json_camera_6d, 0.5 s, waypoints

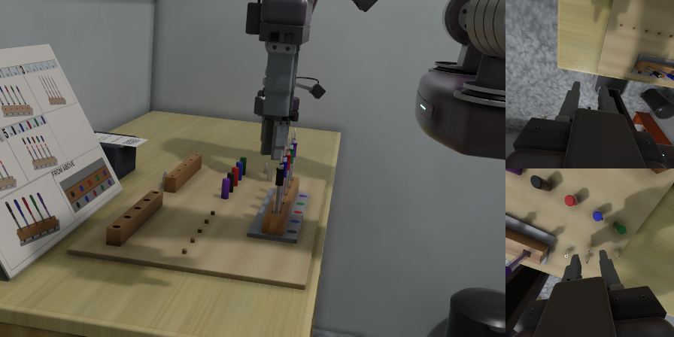R 42 -35 1319, -9 96 25, -47 -26 84, 34. L 32 -80 760, -8 96 25, 17 -24 96, 34. Base. Camera 369, 9 -96 -25
{"right": {"position": [0.042, -0.035, 1.319], "rotation": [-0.876, 0.045, -0.480, -0.474, -0.262, 0.841], "gripper": 0.034}, "left": {"position": [0.032, -0.080, 0.760], "rotation": [-0.982, -0.122, 0.142, 0.167, -0.236, 0.957], "gripper": 0.034}, "base": [0.000, 0.000, 0.000]}

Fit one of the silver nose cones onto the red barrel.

{"right": {"position": [0.037, 0.014, 1.331], "rotation": [-0.880, 0.046, -0.472, -0.466, -0.267, 0.843], "gripper": 0.034}, "left": {"position": [0.032, -0.079, 0.760], "rotation": [-0.982, -0.122, 0.142, 0.168, -0.237, 0.957], "gripper": 0.034}, "base": [0.000, 0.000, 0.000]}
